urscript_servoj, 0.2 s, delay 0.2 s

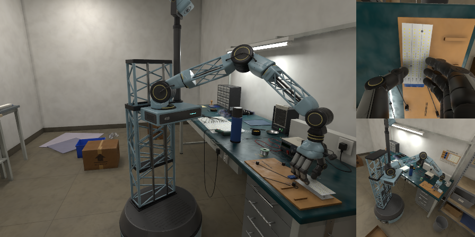R joints -37 64 -32 74 -142 -53 -65, 829 274 62, -1 1 -100, -48 -88 -1, 37, tips 0 -30 175, 30 32 178, 0 31 178, -30 32 178. Torso joints 513. Base. Camera 1114 -715 548, -76 60 -25, 62 78 0
servoj([-0.6499, 1.1121, -0.5604, 1.2874, -2.4854, -0.9306, -1.1286])
rq_move(193)
set_thumb([0.000, -0.030, 0.175])
set_index([0.030, 0.032, 0.178])
set_middle([0.000, 0.031, 0.178])
set_ring([-0.030, 0.032, 0.178])
set_torso([0.513])
set_base([0.000, 0.000, 0.0000])

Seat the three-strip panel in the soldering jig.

servoj([-0.6501, 1.1224, -0.5567, 1.2830, -2.4912, -0.9200, -1.1439])
rq_move(217)
set_thumb([0.000, -0.019, 0.172])
set_index([0.030, 0.025, 0.176])
set_middle([0.000, 0.026, 0.177])
set_ring([-0.030, 0.025, 0.176])
set_torso([0.512])
set_base([0.000, 0.000, 0.0001])
